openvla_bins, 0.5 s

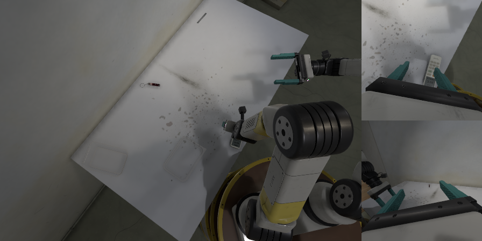R 420 -226 935, -100 2 6, -1 -97 26, 110. L 250 31 1012, 5 -4 100, 96 28 -4, 78. Camera 1071, 0 -33 -94

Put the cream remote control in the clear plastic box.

128 128 128 128 128 128 255 159 152 146 109 134 136 181
